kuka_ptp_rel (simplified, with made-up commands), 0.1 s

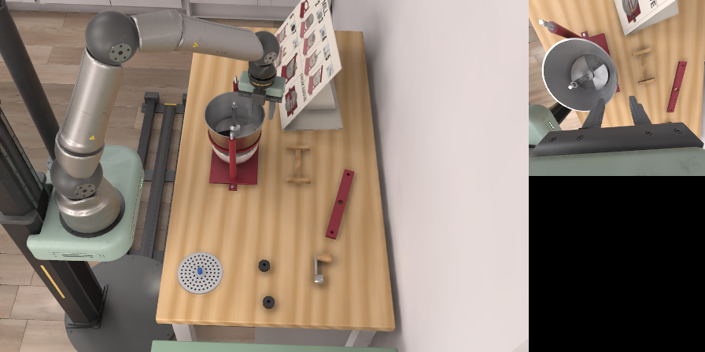R joints -31 19 -2 102 1 59 -51, 465 235 240, 0 0 -100, 98 -18 0, 43. Torso joints 521. Base. Camera 464 -736 1350, 1 57 -82, 100 2 3

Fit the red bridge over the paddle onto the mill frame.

PTP_REL {A1 1.89, A2 2.30, A3 -0.34, A4 -1.90, A5 0.35, A6 -0.32, A7 -2.01}
GRIP(45.7)
